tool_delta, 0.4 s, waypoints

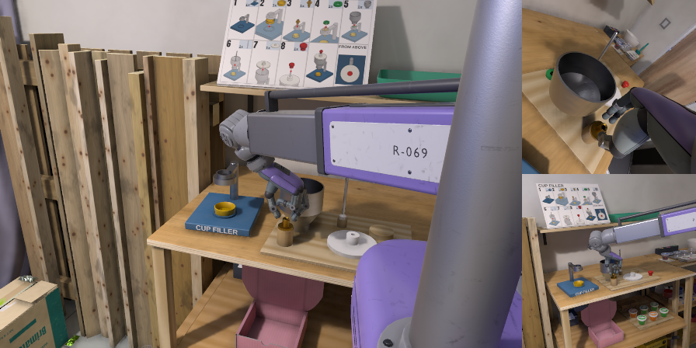R 70 413 822, 0 100 0, 100 0 -8, 23, tips 15 29 121, 23 66 123, 6 68 123, -9 31 78, -18 32 70. Camera 1300, 1 36 93, 100 -3 0

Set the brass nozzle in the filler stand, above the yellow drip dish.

R500500515500500500491t500504501i500494500m500494501r500500501l500500501
